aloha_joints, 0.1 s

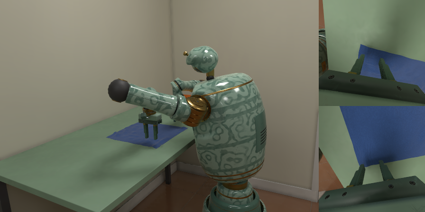R joints 97 42 -76 133 137 -126 45, 388 -146 51, 0 -1 -100, 100 1 0, 42. L joints 134 42 -116 134 128 -85 21, 384 159 51, -1 0 -100, 100 2 -1, 42. Torso joints 203. Base. Camera -395 1278 548, 53 -82 -24, -85 -53 -5
[2.347, 0.732, -2.022, 2.343, 2.229, -1.485, 0.363, 0.39, 1.697, 0.727, -1.319, 2.318, 2.386, -2.201, 0.778, 0.38, 0.203, 0.000, 0.000, 0.000]

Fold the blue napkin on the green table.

[2.365, 0.719, -2.003, 2.230, 2.311, -1.534, 0.277, 0.39, 1.733, 0.708, -1.298, 2.206, 2.438, -2.242, 0.716, 0.38, 0.203, 0.000, 0.000, 0.000]
